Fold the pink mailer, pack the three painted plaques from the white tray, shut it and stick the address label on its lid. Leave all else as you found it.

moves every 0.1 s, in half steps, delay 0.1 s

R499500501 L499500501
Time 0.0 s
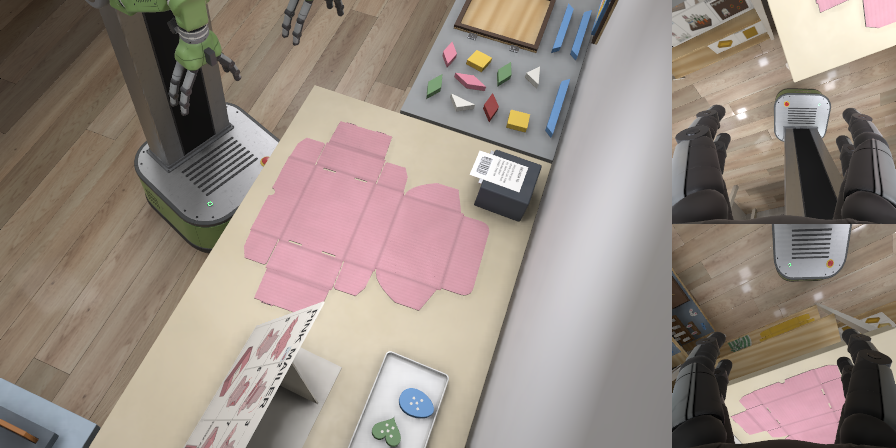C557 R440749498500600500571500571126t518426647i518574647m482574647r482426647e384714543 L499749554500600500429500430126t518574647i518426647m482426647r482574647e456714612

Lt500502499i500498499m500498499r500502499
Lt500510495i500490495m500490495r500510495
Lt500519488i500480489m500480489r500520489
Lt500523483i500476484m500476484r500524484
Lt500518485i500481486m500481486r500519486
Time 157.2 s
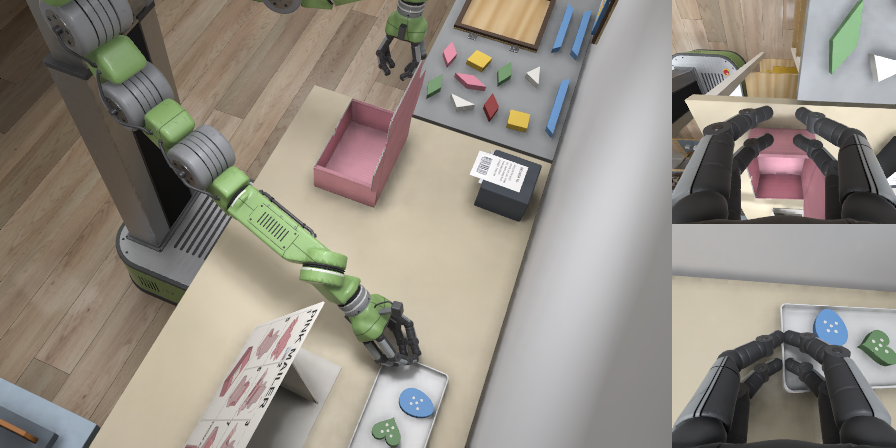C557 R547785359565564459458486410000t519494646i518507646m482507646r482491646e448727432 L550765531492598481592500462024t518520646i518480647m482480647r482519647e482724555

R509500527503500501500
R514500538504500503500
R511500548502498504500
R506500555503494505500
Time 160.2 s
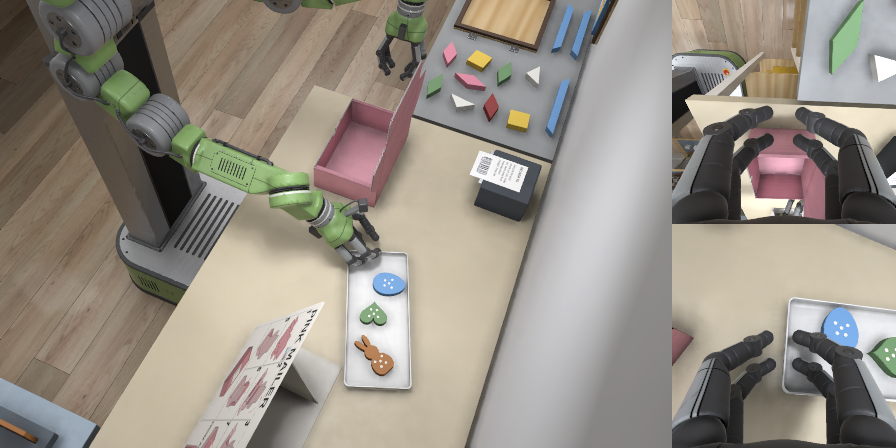C557 R530785419564576496506489401022t519480647i518519646m482519646r482481647e422736460 L550765532492598481592500462024t518520646i518480647m482480647r482519647e482724555

Rm500502500r500498500
R500498500500500500500i500501500m500499500
hold
R498496501m500498500
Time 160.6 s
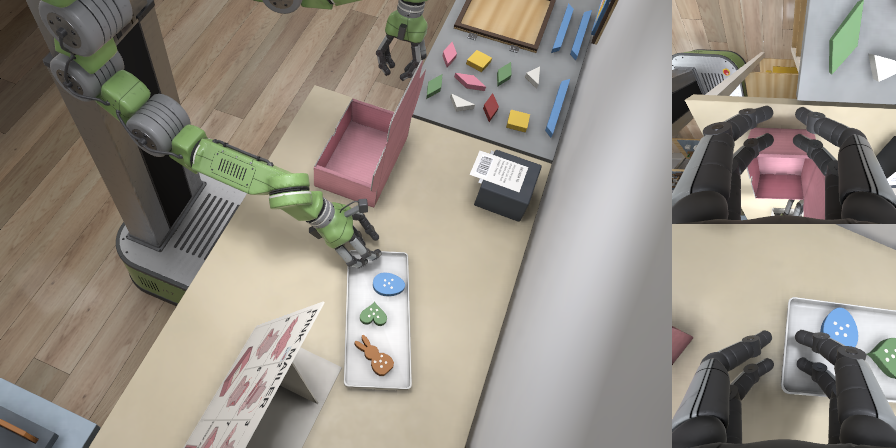C557 R530785419564576496507490401025t519479647i518521646m482523647r482479647e423736459 L550765532492598481592500462024t518520646i518480647m482480647r482519647e482724555

R498488501
R498476501
R498462501
R498456501
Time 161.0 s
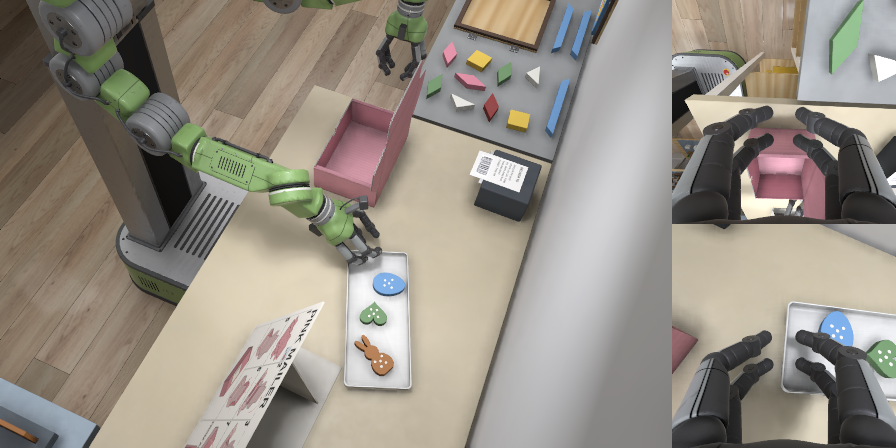C557 R530782419564576496507489401025t519479647i518521646m482521647r482479647e423735459 L550765532492598481592500462024t518520646i518480647m482480647r482519647e482724555

R497470499
R497490499
hold
R500498500
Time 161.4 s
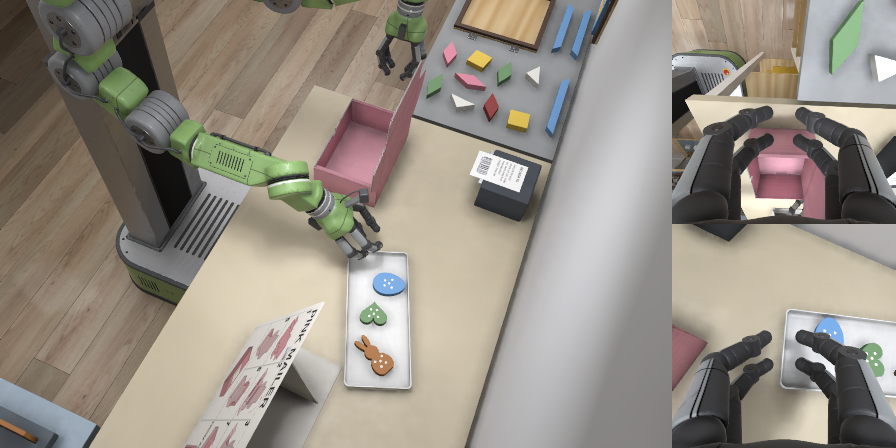C557 R530777419564576496507489401025t519479647i518521646m482521647r482479647e423733459 L550765532492598481592500462024t518520646i518480647m482480647r482519647e482724555

R499494494500502500500t500497500i500503500m500502500r500498500
R499472462502512499500t500492500i500508500m500508500r500492500
R500452424504524498500t500490500i500509500m500510500r500491500
R500456399504538498500t500493500i500507500
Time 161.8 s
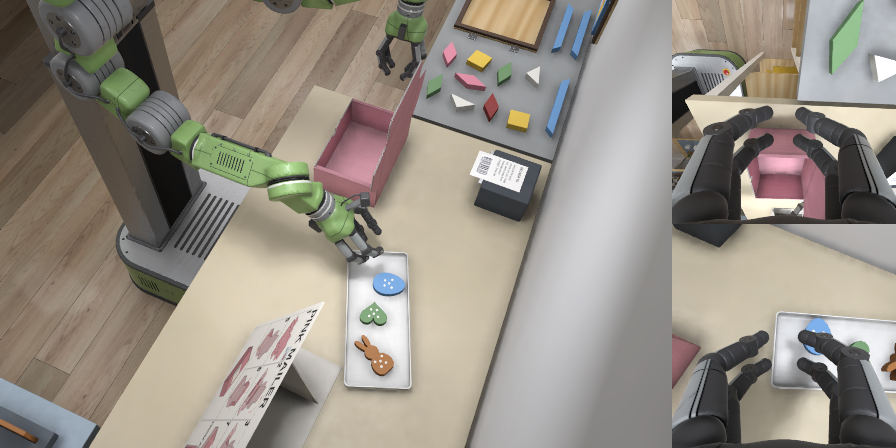C557 R530773413564576493500490400035t519474647i518525646m482525647r482475647e424732458 L550765532492598481592500462024t518520646i518480647m482480647r482519647e482724555

R501470387505550497500m500504500
R502478385505556497500
R502478385506558499500r500499500
R502478385505558497500
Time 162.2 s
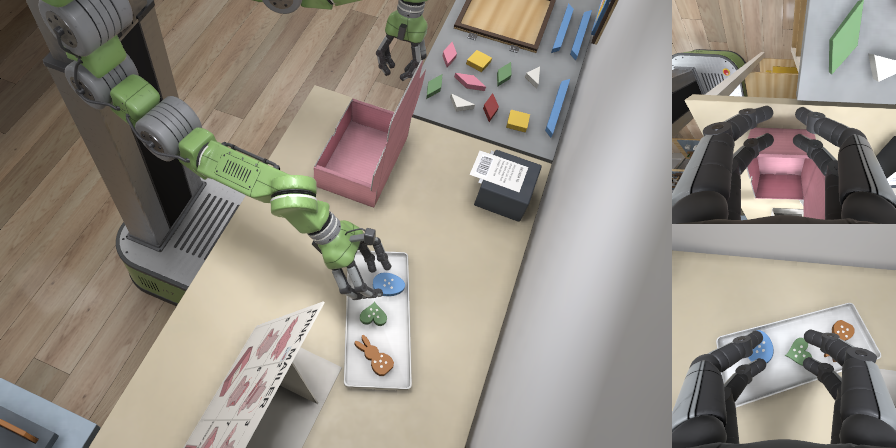C557 R531767387559576474464496407045t519469647i518530646m482531647r482470647e431728451 L550765531492598481592500462024t518520646i518480647m482480647r482519647e482724555

R503484386504554498500
R501510396504544498500
R501532412502534499500
R499526449499518498500
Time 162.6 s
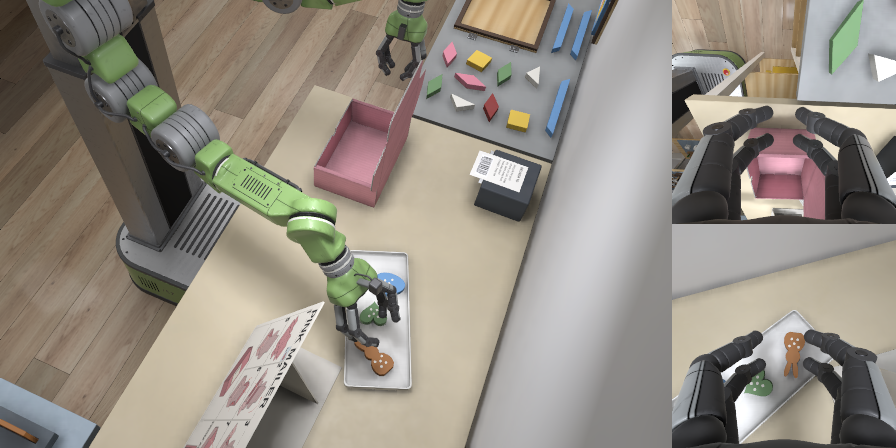C557 R531767363547577458433500426045t519469647i518531646m482531647r482469647e441721440 L550765531492598481592500462024t518520646i518480647m482480647r482519647e482724555

R499506485499506498500
R496500502
hold
hold
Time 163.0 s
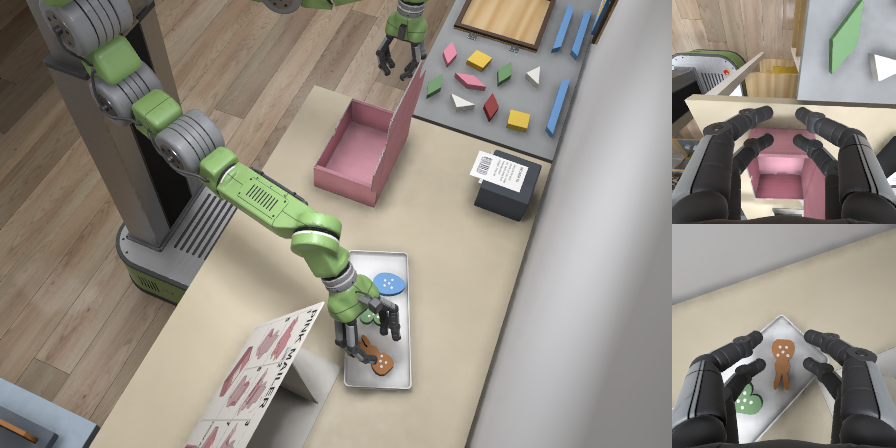C557 R531769358545577455429501429045t519469647i518531646m482531647r482469647e444720436 L550765531492598481592500462024t518520646i518480647m482480647r482519647e482724555

hold
R503520501498506501500t500503499i500497499m500497499r500503499
R504540500500512500500t500507498i500492498m500491498r500509498
R504546500500514500500t500502500i500498500m500497500r500503500
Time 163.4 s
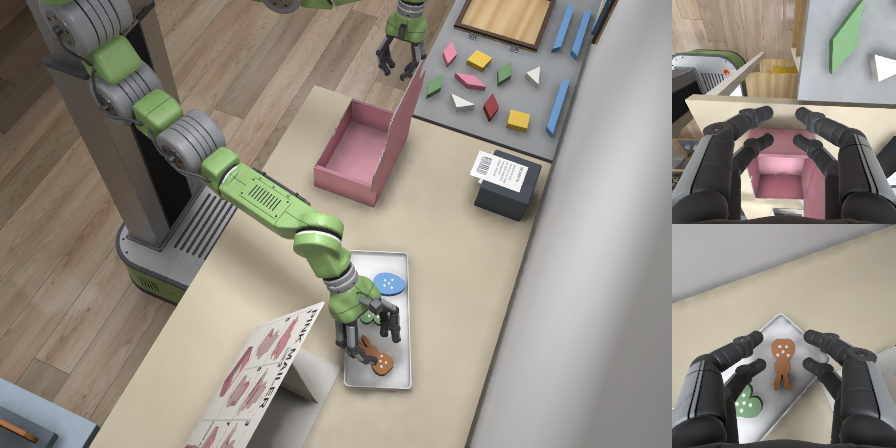C557 R532773358544577454427500431042t519471646i518529646m482529646r482471646e444721437 L550765531492598481592500462024t518520646i518480647m482480647r482519647e482724555

R504542500499512498500t500499501i500501501m500501501r500499501
R501542502499508498500t500497501
R499536503
R498526501
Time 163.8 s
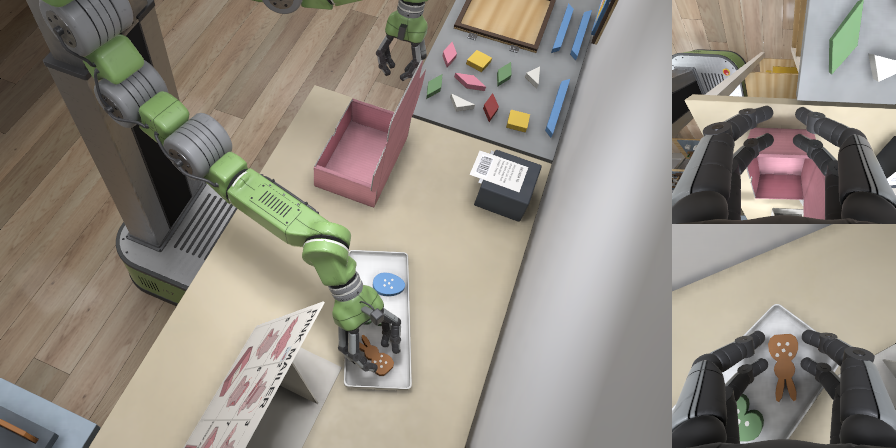C557 R533782358540577450422500437041t519471647i518528646m482528647r482472647e447723436 L550765531492598481592500462024t518520646i518480647m482480647r482519647e482724555

R498514501
hold
Rm500501500
hold
hold
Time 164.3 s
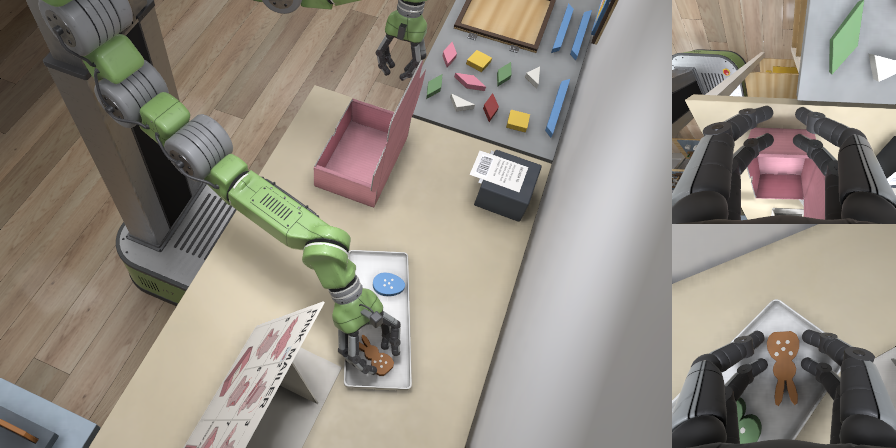C557 R533785358541577450422500437041t519471647i518528647m482529646r482472647e447724436 L550765532492598481592500462024t518520646i518480647m482480647r482519647e482724555

Rt500506500i500495500m500495500r500506500
Rt500511500i500489500m500489500r500511500
Rt500512500i500488500r500512500
Rt500505500i500490500m500488500r500510500
Rt500505500i500495500m500495500r500505500
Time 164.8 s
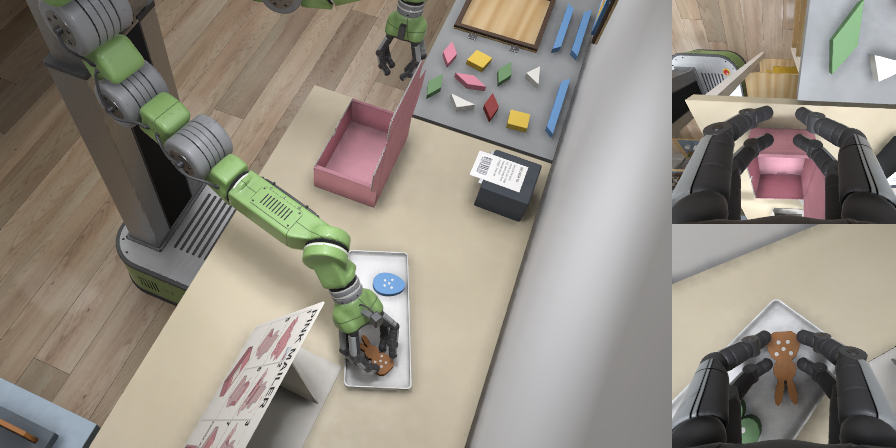C557 R533785358541577450422501437020t519482647i518518647m482521647r482480647e447724436 L550765532492598481592500462024t518520646i518480647m482480647r482519647e482724555

Rt500502499i500498499m500497499r500504498
Rt500506498i500493497m500491497r500510496
Rt500510496i500486494m500484494r500518493
Rt500511495i500484493m500480492r500520492
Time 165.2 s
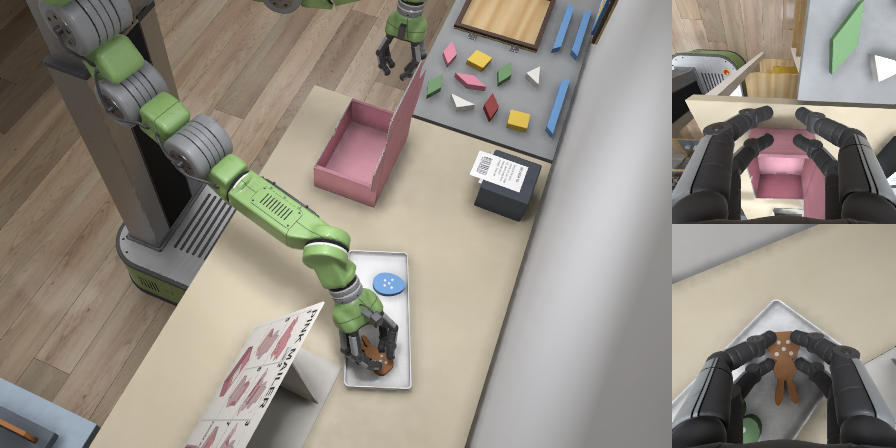C557 R533785358541577450422500437012t519485646i518514646m482520647r482481647e447724436 L550765532492598481592500462024t518520646i518480647m482480647r482519647e482724555

Ri500489495
Rt500501499i500498499m500484494r500515494
Rt500494502i500508503m500495498r500505498
Rt500494503i500509504m500496499r500504499
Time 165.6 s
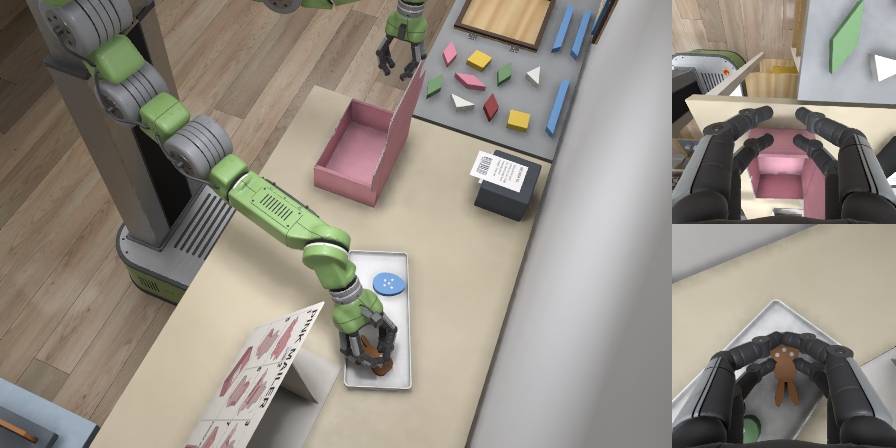C557 R533785358541577450422500437000t519492643i518505642m482519646r482483646e447724436 L550765531492598481592500462024t518520646i518480647m482480647r482519647e482724555

Rt500497502i500505502m500493498r500507498
Rt500505498i500494497m500485495r500515495
Rt500510496i500487494m500480493r500520492
Rt500508496
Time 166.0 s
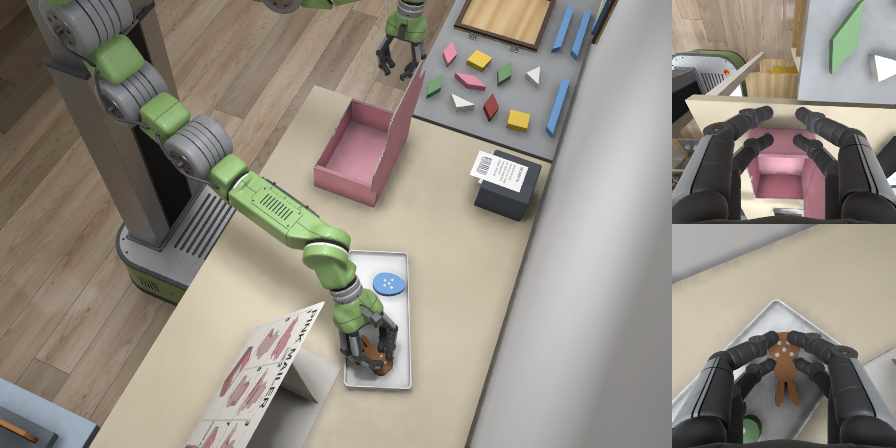C557 R533785358541577450422500437005t519488645i518510644m482520646r482482646e447724436 L550765532492598481592500462024t518520646i518480647m482480647r482519647e482724555

Rt500504498
Rt500497501i500503501m500490497r500510496
Rt500493502i500509503m500496499r500504499
Rt500494502
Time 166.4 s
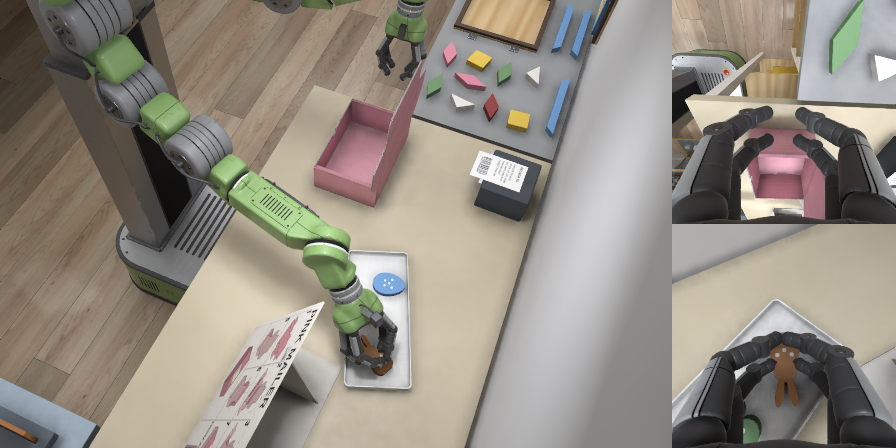C557 R533785358541577450422500437000t519491644i518506642m482519646r482482646e447724436 L550765532492598481592500462024t518520646i518480647m482480647r482519647e482724555

Rt500501500i500499500m500489497r500511496
Rt500508497i500489496m500482494r500519493
Rt500509496i500487494m500480492r500520492
Ri500491496m500481493
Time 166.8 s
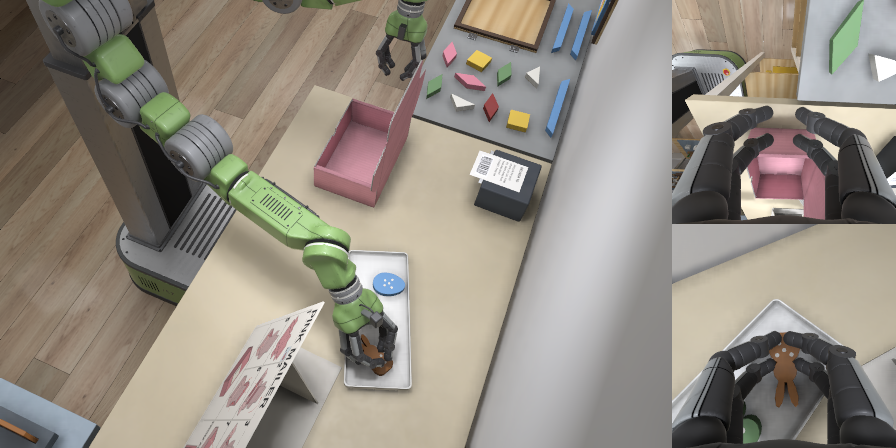C557 R533785358541577450422500437000t519492643i518505642m482519646r482483646e447724436 L550765532492598481592500462024t518520646i518480647m482480647r482519647e482724555

Rt500501499i500498499m500485494r500515494
Rt500494502i500508503m500495499r500505498
Rt500494503i500509504m500496500r500504499
Rt500497502i500505502m500493498r500507498
Rt500505498i500494497m500486495r500515495
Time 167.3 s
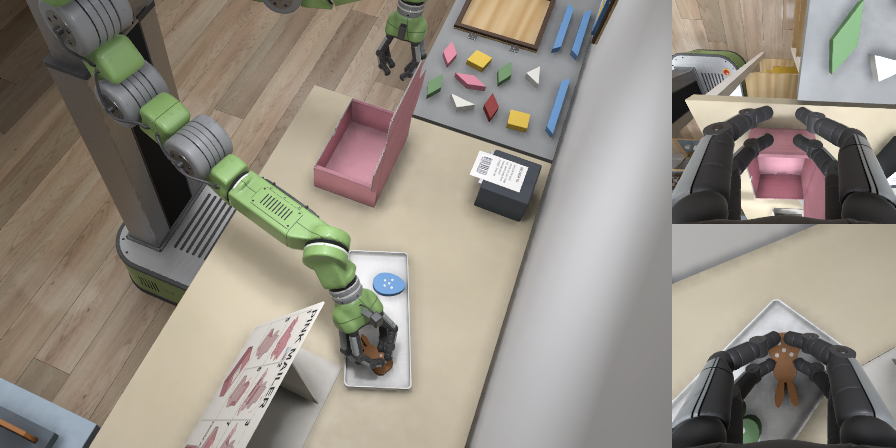C557 R533785358541577450422501437006t519488644i518510644m482519646r482482646e447724436 L550765532492598481592500462024t518520646i518480647m482480647r482519647e482724555

Rt500509496i500487494m500481493r500520492
Rm500481493
Ri500494497
Rt500498501i500503502m500490497r500510497
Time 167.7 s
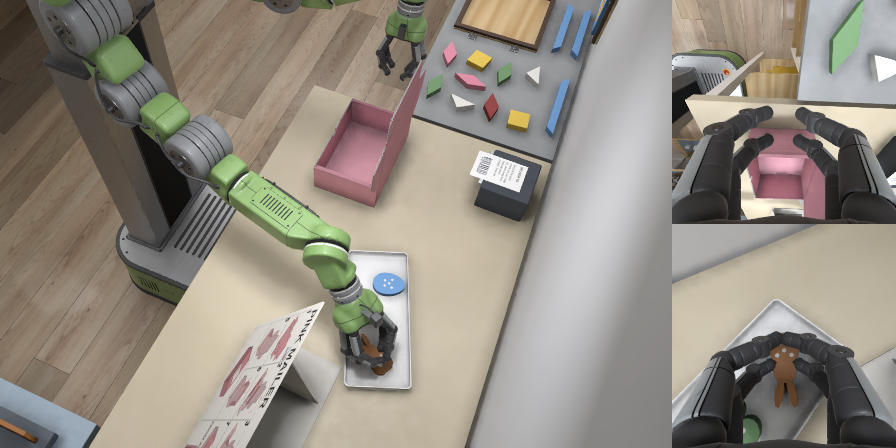C557 R533785358541577450422501437000t519492643i518504641m482519646r482482646e447724436 L550765532492598481592500462024t518520646i518480647m482480647r482519647e482724555

Rt500493503i500509504m500497500r500504499
Rm500497499
Rt500501500i500500499m500490497r500511497
Rt500509496i500489494m500482493r500519492
Rt500510496i500487494m500481493r500520492
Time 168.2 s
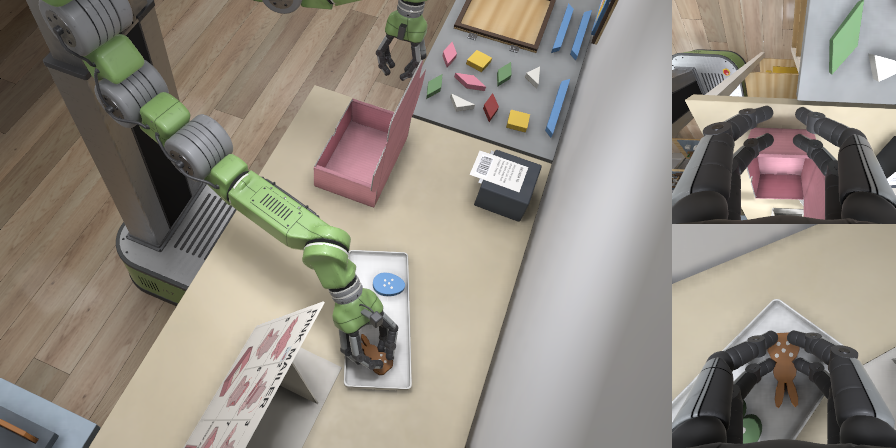C557 R533785358541577450422501437008t519487645i518511645m482519646r482482646e447724436 L550765532492598481592500462024t518520646i518480647m482480647r482519647e482724555

Rt500506497i500491497
Rt500501499i500498500m500485495r500515494
Rt500494502i500508503m500495499r500505498
Rt500494502i500509503m500497499r500504499
Rt500495502
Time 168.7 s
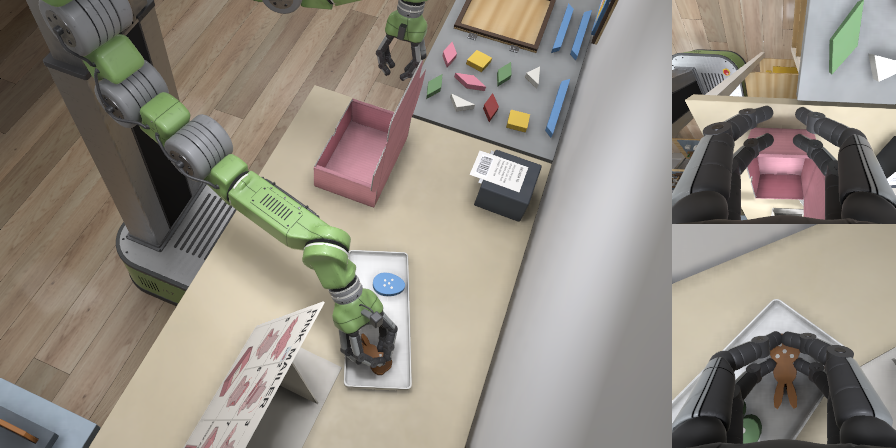C557 R533785358541577450422501437002t519489644i518508643m482519646r482482646e447724436 L550765532492598481592500462024t518520646i518480647m482480647r482519647e482724555

Rt500502499i500497499m500490497r500511496
Rt500509497i500488495m500482494r500518493
Rt500509496i500487494m500481493r500520492
Ri500491496
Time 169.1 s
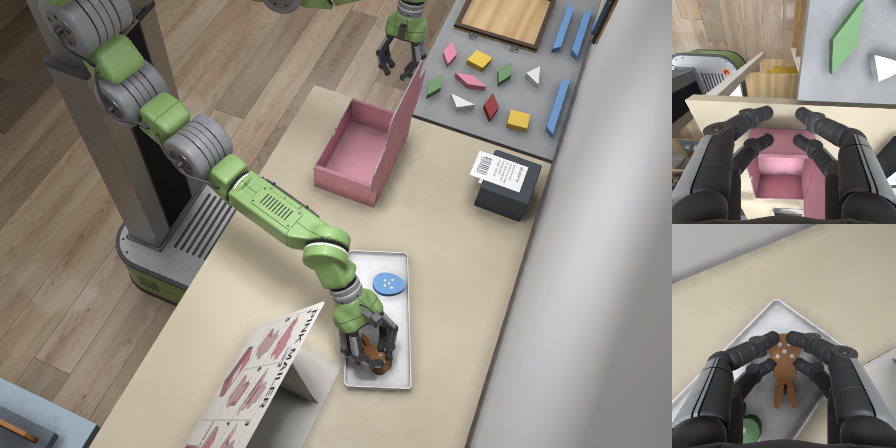C557 R533785358541577450422501437001t519490644i518508643m482519646r482482646e447724436 L550765532492598481592500462024t518520646i518480647m482480647r482519647e482724555

Rt500501500i500498500m500485495r500516495
Rt500494503i500508504m500496499r500505499
Rt500493502i500509503m500497499r500504499
Rt500497501i500505501m500493498r500507498
Rt500505498i500493497m500486495r500514495
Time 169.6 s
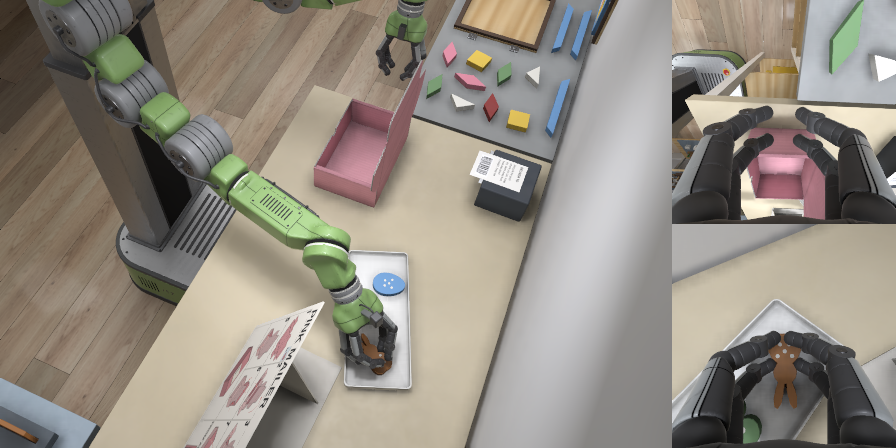C557 R533785358541577450422501437006t519488645i518510644m482519646r482482646e447724436 L550765532492598481592500462024t518520646i518480647m482480647r482519647e482724555

Rt500510496i500487494m500481493r500519492
hold
Rt500504498i500494497
Rt500497501i500503502m500490497r500510497
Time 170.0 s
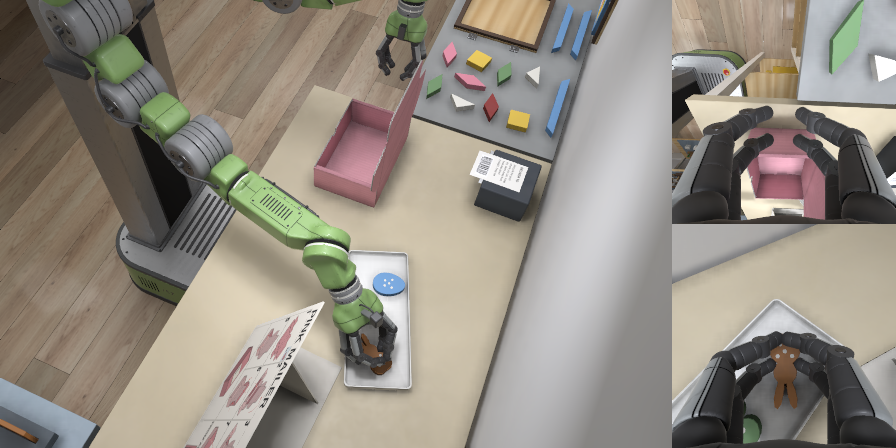C557 R533785358541577450422501437000t519492643i518505641m482519646r482483646e447724436 L550765532492598481592500462024t518520646i518480647m482480647r482519647e482724555

Rt500493503i500509504m500496499r500504499
Rt500494502
Rt500501500i500500499m500489497r500511497
Rt500508497i500489495m500482494r500518493
Rt500509496i500487494m500481493r500519492
